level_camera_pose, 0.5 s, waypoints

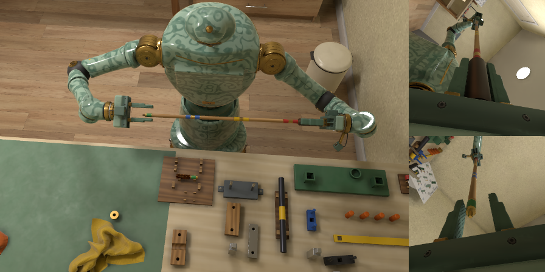R -189 1043 636, 100 -1 -6, 5 -44 90, 36. L 347 1037 599, -100 1 6, -4 -87 -49, 25. Base. Camera 1295, 0 89 46, 100 0 0
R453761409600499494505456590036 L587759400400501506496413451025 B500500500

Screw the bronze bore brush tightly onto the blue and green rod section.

R451767402599511494500544590027 L595759399400500506494497400000
